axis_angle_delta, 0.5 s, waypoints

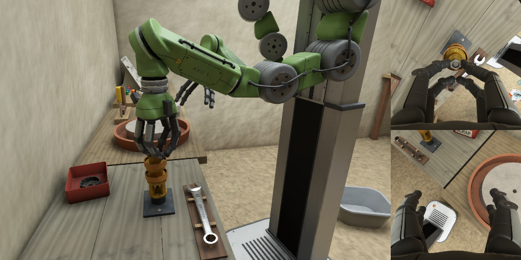R 328 -192 185, 46 35 -82, 50 -86 -9, 126, tips 18 -74 147, 18 74 147, -18 74 147, -18 -74 147. L 551 140 162, 0 0 -100, -91 -41 0, 15, tips 18 14 147, 18 -16 147, -18 -8 144, -18 9 144. Base. Camera 670 680 425, -35 -87 -36, -93 37 -1

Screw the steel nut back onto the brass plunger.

right position: 0.0 0.0 0.0; rotation: -0.95 0.32 -0.03 0.4
left position: 1.9 -0.2 0.0; rotation: 0.00 0.00 -1.00 64.3; gripper: 0.0; thumb: 0.0 -1.7 -0.8; index: 0.0 2.3 -1.1; middle: 0.0 1.5 -0.8; ring: 0.0 -1.5 -0.8
base: 0.0 0.0 0.0
